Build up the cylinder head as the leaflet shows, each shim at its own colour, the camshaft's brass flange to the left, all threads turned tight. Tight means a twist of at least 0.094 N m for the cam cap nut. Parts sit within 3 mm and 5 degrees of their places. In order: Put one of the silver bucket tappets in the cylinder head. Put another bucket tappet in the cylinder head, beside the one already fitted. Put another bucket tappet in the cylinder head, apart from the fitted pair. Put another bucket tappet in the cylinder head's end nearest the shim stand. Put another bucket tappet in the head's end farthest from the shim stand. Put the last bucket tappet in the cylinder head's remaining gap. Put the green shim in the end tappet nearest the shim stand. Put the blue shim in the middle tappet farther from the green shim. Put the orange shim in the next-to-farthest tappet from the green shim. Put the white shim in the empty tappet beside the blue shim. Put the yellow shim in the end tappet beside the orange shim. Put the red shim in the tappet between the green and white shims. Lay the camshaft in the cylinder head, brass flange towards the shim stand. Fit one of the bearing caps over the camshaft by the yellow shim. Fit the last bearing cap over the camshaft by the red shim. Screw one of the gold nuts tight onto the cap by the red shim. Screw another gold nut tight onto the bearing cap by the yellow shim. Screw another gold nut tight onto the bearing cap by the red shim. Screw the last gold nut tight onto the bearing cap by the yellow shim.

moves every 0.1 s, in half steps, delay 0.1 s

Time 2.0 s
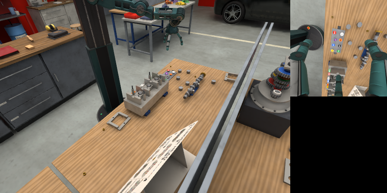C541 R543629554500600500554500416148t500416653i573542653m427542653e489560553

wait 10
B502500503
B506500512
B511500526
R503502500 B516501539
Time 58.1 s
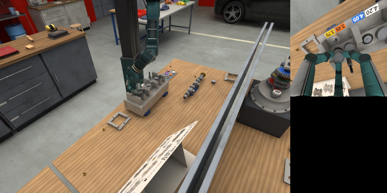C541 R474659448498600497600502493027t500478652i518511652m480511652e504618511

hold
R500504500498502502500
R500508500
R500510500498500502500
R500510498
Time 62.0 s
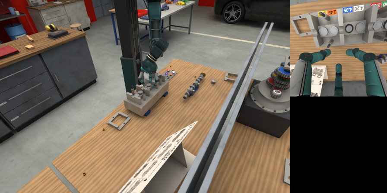C541 R505647449496600497592505539048t500468652i527516652m472516653e514620516

R603528517502464500500
R603528519502466500500
R604526523502466498500
R604526525502466498500
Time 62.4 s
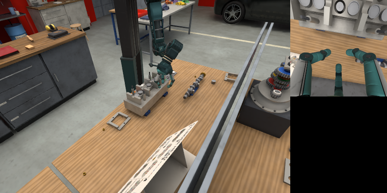C541 R524653453496600497581505559048t500468652i527516652m472516653e519622522

R600526528502466498500
R601526532502464500500
R601526534502464500500
R599526538502466498500
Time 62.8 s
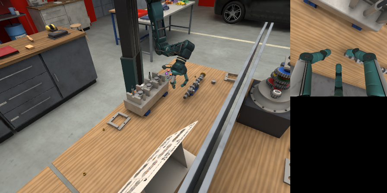C541 R547658459497600498562504578048t500468652i527516652m472516653e524622526

R598524540502466498500
R596524542502464498500
R594524545502464498500
R593524549502466498500
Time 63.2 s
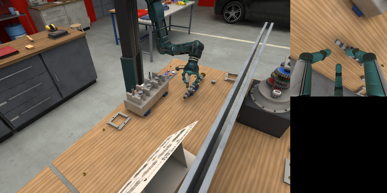C541 R571665470498600498536502593048t500468652i527516652m472516653e529621528

R591524551502466498500
R591524553502466498500
R590526557502464500500
R588526559502464500500
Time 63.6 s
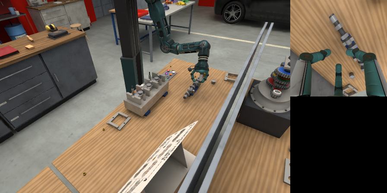C541 R588669480498600499514501599048t500468652i527516652m472516653e536620530

R584524562502466498500
R583524564502466498500
R581526566502466498500
R579526569502466498500
